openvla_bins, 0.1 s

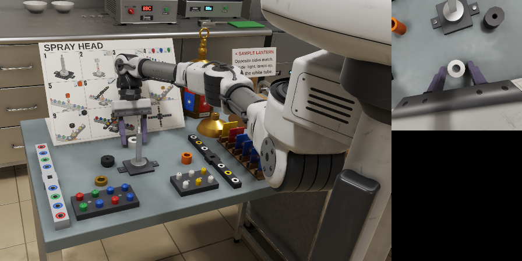R -186 28 1154, 7 100 7, -92 9 -38, 52. Base. Camera 590, 9 -88 -46

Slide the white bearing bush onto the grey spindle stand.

128 128 128 128 128 128 28 128 128 128
